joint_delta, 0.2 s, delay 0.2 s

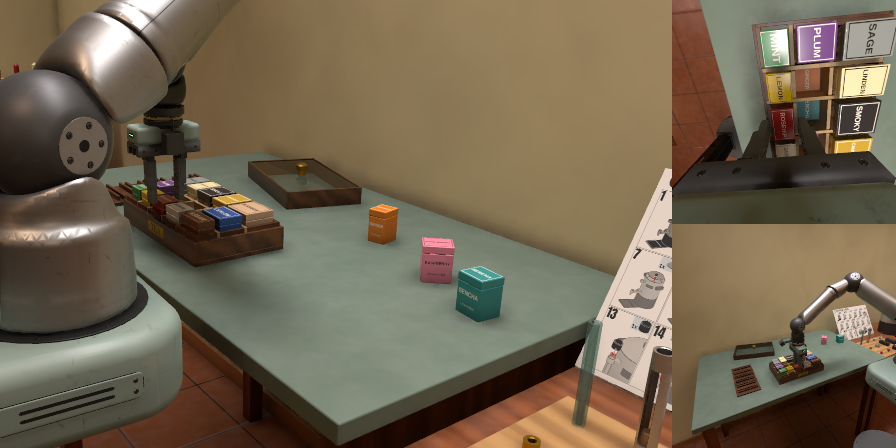R joints -21 55 53 97 -52 56 2, 337 459 78, 0 0 -100, 100 4 0, 38. Torso joints 532. Base. Camera -112 -650 411, 56 77 -31, 81 -58 4

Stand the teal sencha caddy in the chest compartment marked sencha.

R583443515557532489549524 B500500500
